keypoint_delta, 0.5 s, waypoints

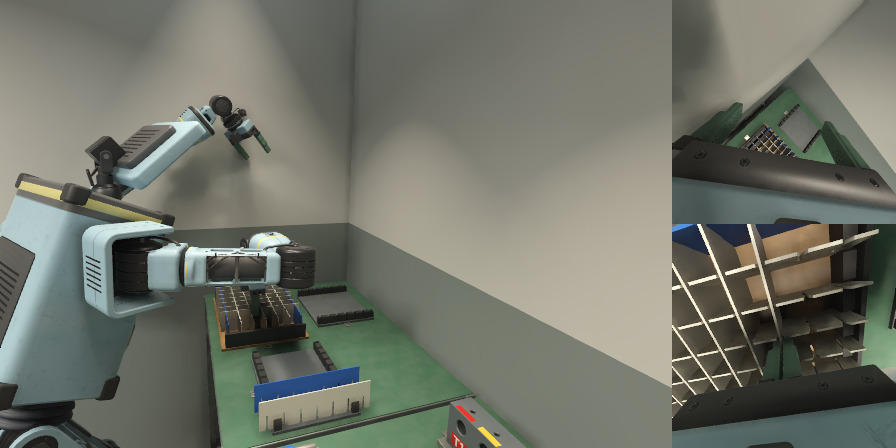R -240 524 1146, 0 100 0, 35 0 -94, 2. L -299 40 1484, 51 77 38, 79 -25 -56, 110. Base. Camera 580, 1 20 98, 100 -3 0

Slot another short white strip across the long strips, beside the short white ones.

R500502500493499517506499483 L500500500 B500500500
